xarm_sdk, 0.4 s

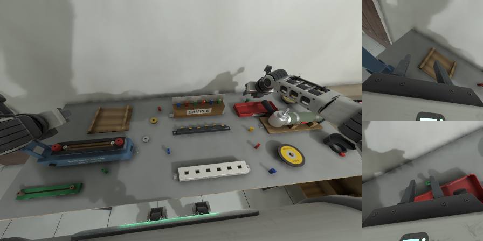R 613 -446 70, 56 -12 -82, -20 -98 0, 36. L 426 398 193, 75 35 -57, 42 -91 0, 60. Base. Head -6 52. Camera 115 -8 516, 61 -6 -79, -10 -99 0
right.set_servo_cartesian([613.2, -445.7, 69.9, 179.7, -34.7, -11.5])
right.set_gripper_position(277)
left.set_servo_cartesian([426.1, 397.5, 192.8, 179.9, -55.2, 25.0])
left.set_gripper_position(465)
base.move(0.0, 0.0, 0.0)
head.move(-5.9, 52.0)

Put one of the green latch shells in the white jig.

right.set_servo_cartesian([608.2, -457.5, 67.7, 180.0, -31.5, -12.3])
left.set_servo_cartesian([426.3, 397.5, 192.6, 179.9, -55.2, 25.0])
base.move(-0.1, 0.0, 0.0)
